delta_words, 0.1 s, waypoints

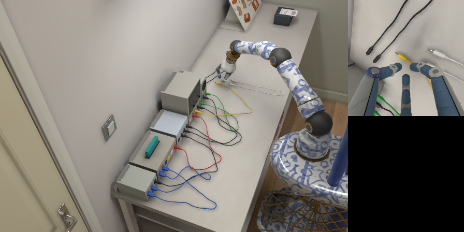R 176 1407 1681, -26 95 15, 81 30 -50, 21, tips 0 -19 147, 16 9 146, -16 9 146. Base. Camera 2287, -6 71 70, 100 8 0

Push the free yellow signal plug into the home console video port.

R left 11 down 20 away 10 open 1t500499500i500500500m500500500 B500500500
